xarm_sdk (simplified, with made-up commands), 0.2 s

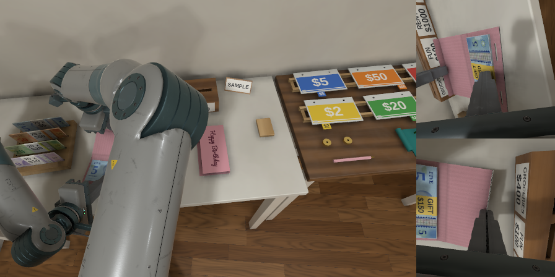R 673 14 847, 13 0 -99, 99 3 13, 1. L 513 7 822, 75 3 -66, -66 -2 -75, 0. Base. Camera 320 -347 1487, 49 9 -87, 15 -99 -2
right.set_servo_cartesian([673.1, 14.0, 846.8, 172.3, 0.4, 91.8])
right.set_gripper_position(7)
left.set_servo_cartesian([512.7, 7.4, 822.0, -131.3, 0.1, -87.8])
left.set_gripper_position(0)
base.move(0.0, 0.0, 0.0)

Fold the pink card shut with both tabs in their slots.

right.set_servo_cartesian([672.4, 14.0, 835.1, 164.3, 0.1, 92.0])
right.set_gripper_position(3)
left.set_servo_cartesian([513.0, 7.9, 816.9, -132.1, 0.3, -87.8])
left.set_gripper_position(3)
base.move(-0.1, -0.3, 0.0)
